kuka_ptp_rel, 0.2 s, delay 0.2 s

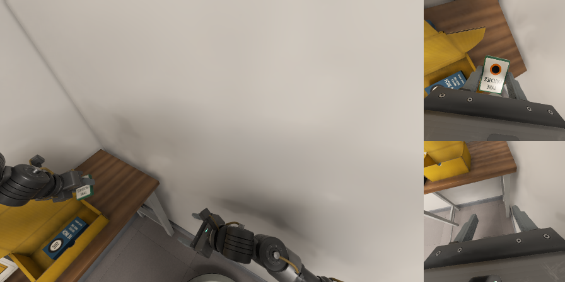R joints 3 15 -53 120 -23 -53 22, 326 78 94, 37 71 -60, 88 -47 0, 76. L joints 27 74 -34 128 -72 -36 151, 434 447 186, 47 3 -88, 36 -92 16, 51. Torso joints 861. Base. Head 0 47. Camera 130 0 737, 68 0 -73, 0 -100 0

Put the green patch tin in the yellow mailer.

R: PTP_REL {A1 0.05, A2 0.02, A3 0.03, A4 -0.04, A5 -0.10, A6 0.05, A7 0.12}
L: PTP_REL {A1 -2.83, A2 2.76, A3 -1.72, A4 -0.12, A5 0.10, A6 0.79, A7 6.45}
L: GRIP(48.3)
